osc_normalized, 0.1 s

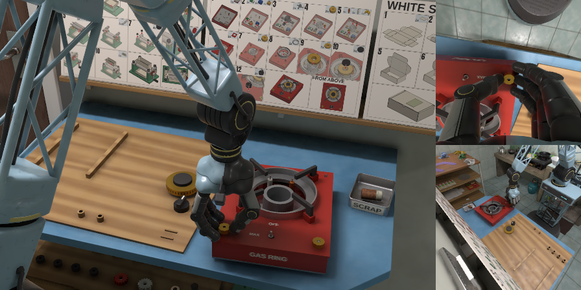R 561 -134 87, 0 0 -100, -20 98 0, 18, tips 0 -21 175, 30 15 176, 0 21 178, -30 15 176. Camera -261 -446 857, 78 31 -55, 37 -93 0

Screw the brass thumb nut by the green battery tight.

[0.000, 0.000, 0.000, 0.001, 0.011, -0.292, 0.95, 0.000, 0.000, 0.000, 0.000, 0.000, 0.000, 0.000, 0.000, 0.000, 0.000, 0.000, 0.000]
